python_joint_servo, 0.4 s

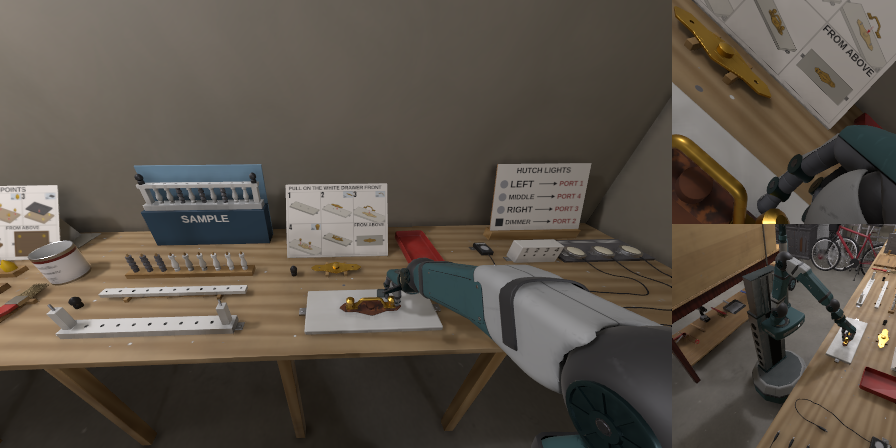R joints -12 3 124 16 0, 518 117 906, 0 0 -100, 98 21 0, 2, tips 3 34 124, 27 59 126, 7 43 70. Torso joints 478. Base. Head 12 31. Camera 28 191 1453, 84 17 -52, 20 -98 0
arm.servo_j([-0.217, 0.050, 2.172, 0.271, 0.002])
arm.gripper.move(0.002)
arm.move_thumb(0.003, 0.034, 0.124)
arm.move_index(0.027, 0.059, 0.126)
arm.move_middle(0.007, 0.043, 0.070)
torso.move(0.478)
base.move(0.000, 0.000, 0.000)
head.move(0.201, 0.544)

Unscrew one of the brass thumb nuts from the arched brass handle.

arm.servo_j([-0.217, 0.052, 2.172, 0.269, 0.001])
arm.gripper.move(0.010)
arm.move_thumb(0.003, 0.027, 0.124)
arm.move_index(0.027, 0.065, 0.126)
